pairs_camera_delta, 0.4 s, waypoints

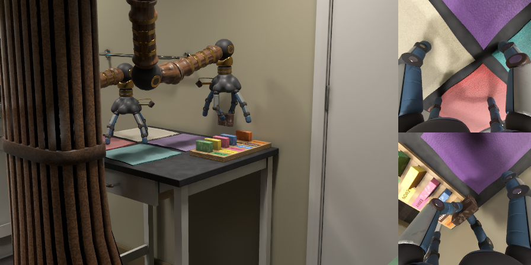R 113 -68 2231, 4 97 24, 66 -21 72, 17, tips 0 -20 177, 116 0 177, 0 17 176, -116 0 177. L -314 19 2322, 0 98 20, 76 13 -64, 195, tips 0 110 179, 110 0 179, 0 -110 179, -110 0 179. Base. Camera 1327, 0 -98 -20

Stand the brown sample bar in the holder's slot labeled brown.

R: position x=+40 y=+26 z=-30 rotation rx=-0.1 ry=+0.1 rz=-0.2 grip=-15 thumb thumb_x=+0 thumb_y=+13 thumb_z=-7 middle middle_x=+0 middle_y=-15 middle_z=-9 ring ring_x=+0 ring_y=+0 ring_z=+0 | L: position x=+0 y=+0 z=+0 rotation rx=+0.1 ry=+0.0 rz=+0.0
